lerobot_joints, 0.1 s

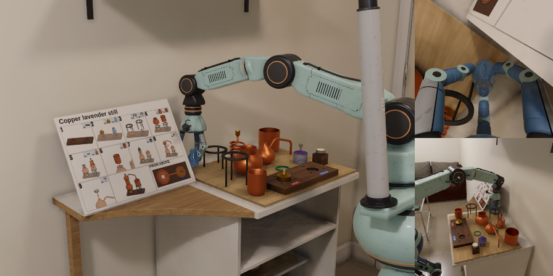R joints -15 59 41 3 75 10, 624 200 62, -9 7 -99, 99 7 -8, 34, tips 0 -25 146, 22 13 146, -21 12 146. Torso joints 256. Base. Camera -761 1359 640, 72 -64 -27, -66 -75 0
{"j1.pos": -15.3, "j2.pos": 59.1, "j3.pos": 41.4, "j4.pos": 3.2, "j5.pos": 74.8, "j6.pos": 10.4, "grip.pos": 24, "thumb_x.pos": 0.0, "thumb_y.pos": -24.9, "thumb_z.pos": 145.9, "index_x.pos": 22.2, "index_y.pos": 12.6, "index_z.pos": 146.0, "middle_x.pos": -21.3, "middle_y.pos": 12.2, "middle_z.pos": 146.3, "t1.pos": 256.5, "forward.pos": 0.0, "left.pos": 0.0, "turn_left.pos": 0.0}

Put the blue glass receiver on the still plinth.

{"j1.pos": -14.3, "j2.pos": 55.1, "j3.pos": 42.8, "j4.pos": 3.2, "j5.pos": 77.4, "j6.pos": 9.5, "grip.pos": 14, "thumb_x.pos": 0.0, "thumb_y.pos": -17.6, "thumb_z.pos": 143.0, "index_x.pos": 12.2, "index_y.pos": 7.2, "index_z.pos": 142.1, "middle_x.pos": -9.9, "middle_y.pos": 5.7, "middle_z.pos": 141.7, "t1.pos": 256.5, "forward.pos": -0.1, "left.pos": -0.1, "turn_left.pos": 0.0}
